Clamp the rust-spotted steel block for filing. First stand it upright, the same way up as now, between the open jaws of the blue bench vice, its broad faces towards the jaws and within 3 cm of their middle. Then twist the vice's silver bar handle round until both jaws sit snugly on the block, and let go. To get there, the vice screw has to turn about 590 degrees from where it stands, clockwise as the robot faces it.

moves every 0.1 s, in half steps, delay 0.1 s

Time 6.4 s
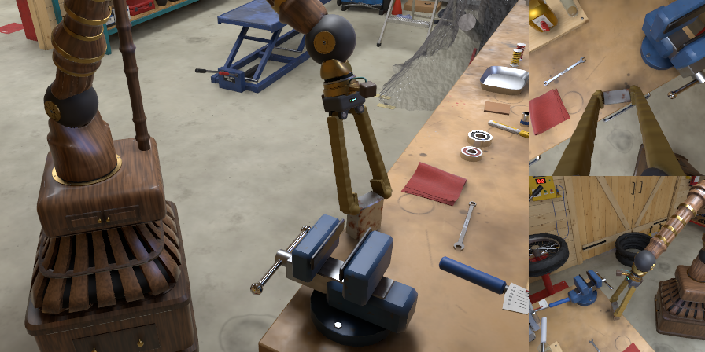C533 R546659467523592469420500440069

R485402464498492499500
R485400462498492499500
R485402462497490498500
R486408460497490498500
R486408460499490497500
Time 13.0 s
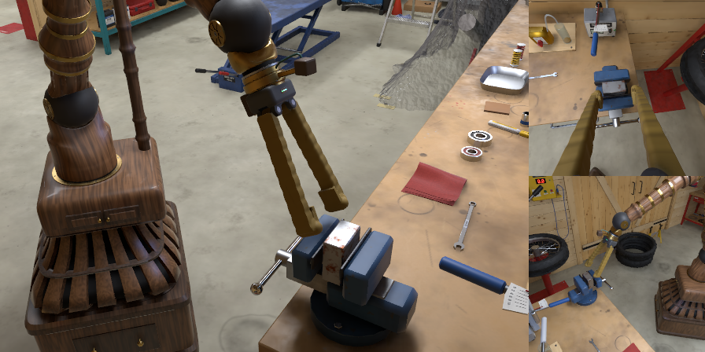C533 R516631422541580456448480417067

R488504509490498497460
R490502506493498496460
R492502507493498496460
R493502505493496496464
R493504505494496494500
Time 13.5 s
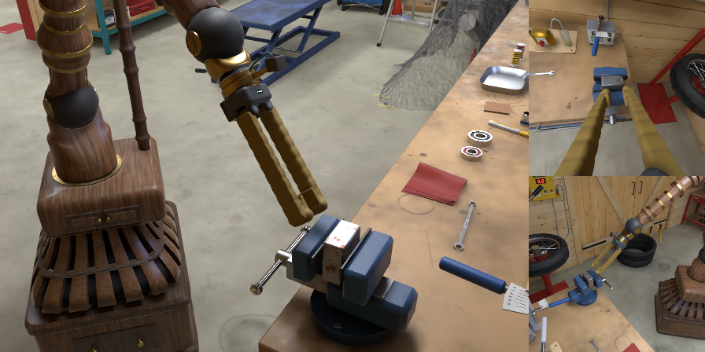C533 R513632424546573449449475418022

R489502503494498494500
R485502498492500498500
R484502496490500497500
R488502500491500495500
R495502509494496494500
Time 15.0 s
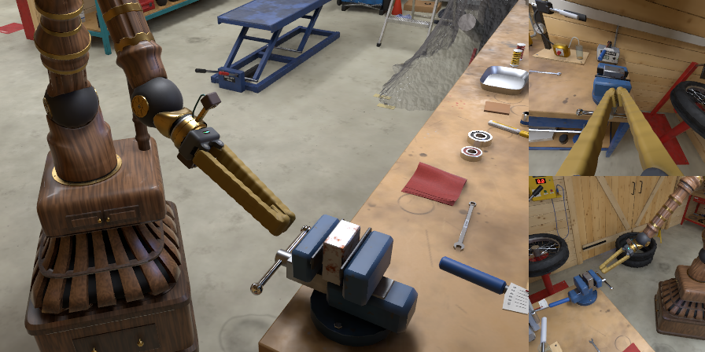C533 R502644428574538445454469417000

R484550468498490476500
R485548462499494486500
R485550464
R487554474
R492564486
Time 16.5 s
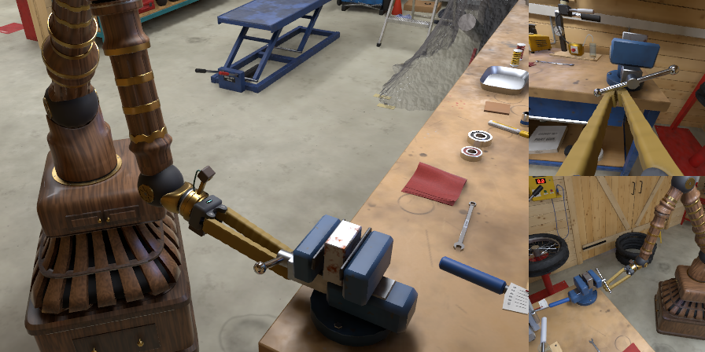C533 R510671439582526449455475414000

R505422507
R494420485
R482430467
R471446449
R463466438
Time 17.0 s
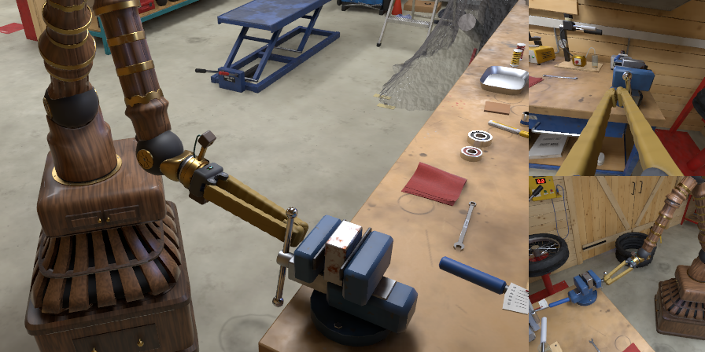C533 R509653437583526450456475414000

R460490432
R461514435
R464536441
R469554453
R479568468
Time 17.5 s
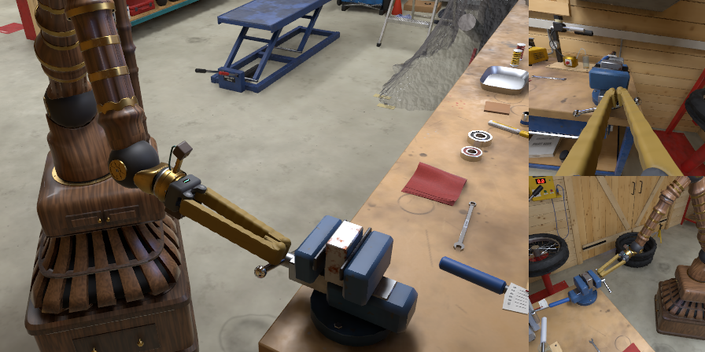C533 R500655421583525451457476413000

R490576485
R503580506
R517572528
R528558545
R535540556
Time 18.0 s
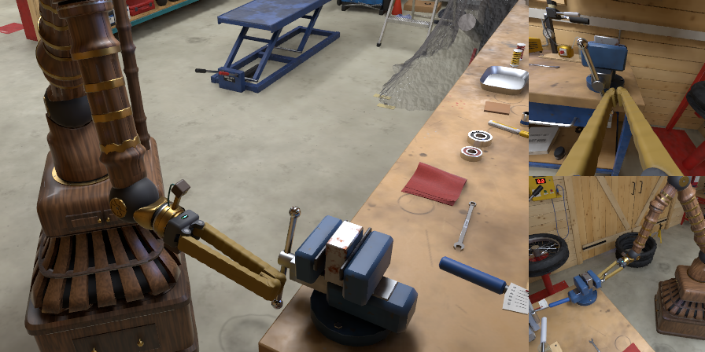C533 R500671420583525450455475414000

R542518565
R541496566
R538474563
R534460551
R523452536
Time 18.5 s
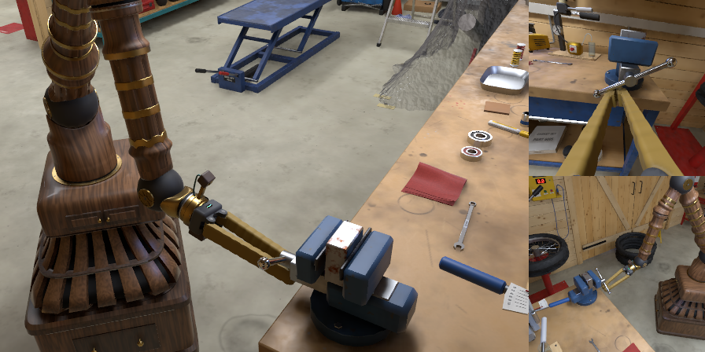C533 R510673437582525449455475415000

R514452524
R508452511
R503458504
R499464497
R497470494
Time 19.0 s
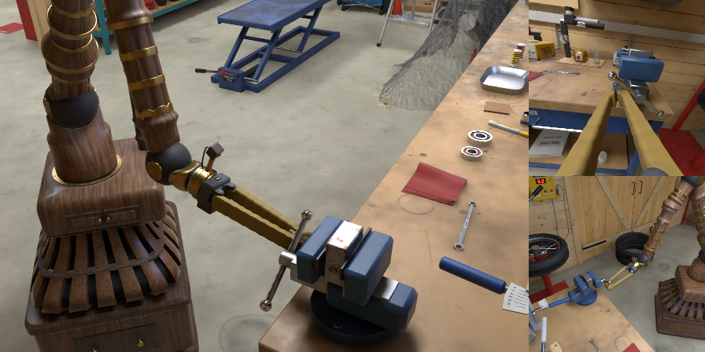C533 R513662442582526450455475414000

R494470490
R493470487
R494470485
R493470484
R493472484
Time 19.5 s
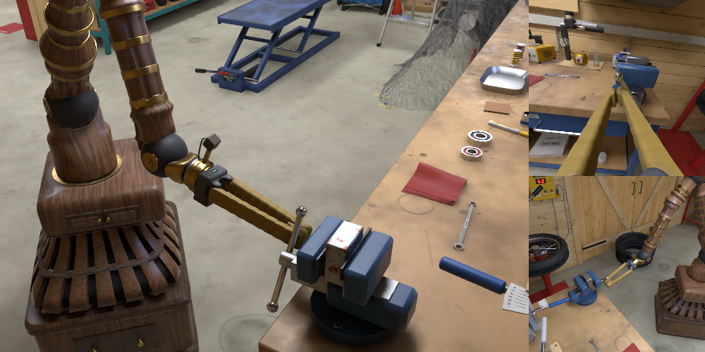C533 R512657440583527450456476414000

R493474484
hold
hold
hold
hold
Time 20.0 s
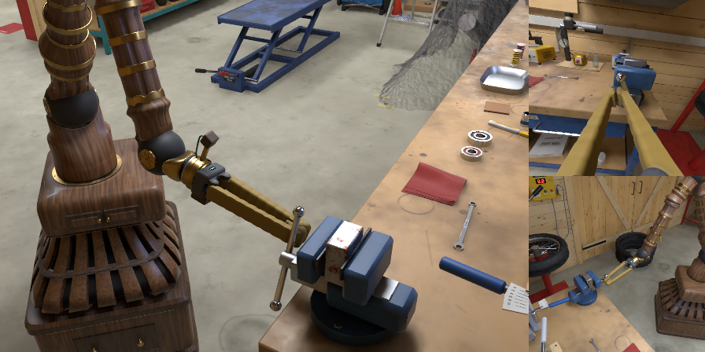C533 R511656439583527450456475414000

R495490502497500498540
R492498514498500499540
R484506525498502499540
R474508534498502499540
R460500539500500500540
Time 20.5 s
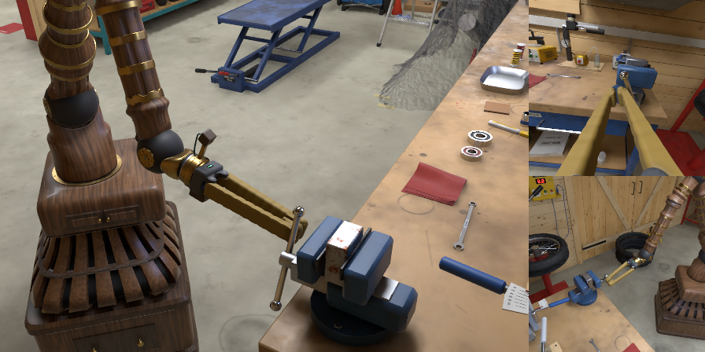C533 R508657444582525450455474414011

R444486542500500500540
R436480540
R441480536
R455484528
R471490518
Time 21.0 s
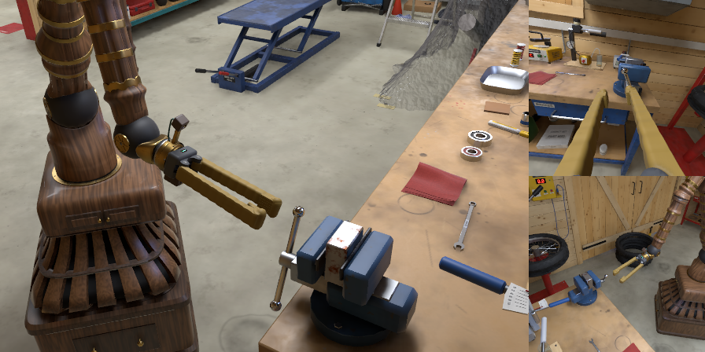C533 R494652454582525449455474414051

R486496508
R495498502
hold
hold
hold
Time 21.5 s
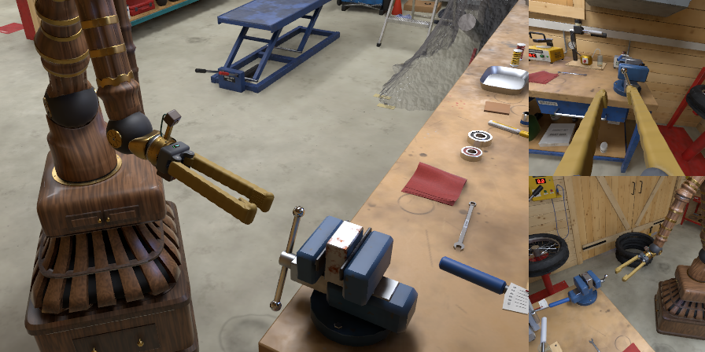C533 R492652455582525450455474414051

hold
hold
hold
hold
hold
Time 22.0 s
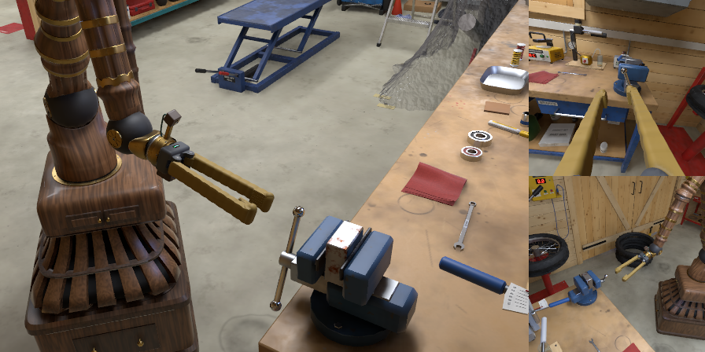C533 R492652455582525450455474414051

done
